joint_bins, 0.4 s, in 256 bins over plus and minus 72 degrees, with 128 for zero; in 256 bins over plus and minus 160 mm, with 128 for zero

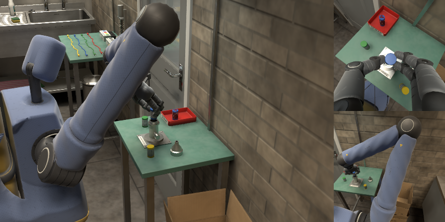R joints 151 19 -108 138 -53 8 -84, 536 66 1035, 50 21 -84, 43 -90 3, 19, tips 0 -21 175, 15 21 177, -15 20 177. Torso joints 458. Camera -115 -1372 1789, 40 80 -43, 90 -45 1

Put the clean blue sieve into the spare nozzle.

127 125 127 126 128 132 126 7 128 128 129 128 127 127 128 128 128 128
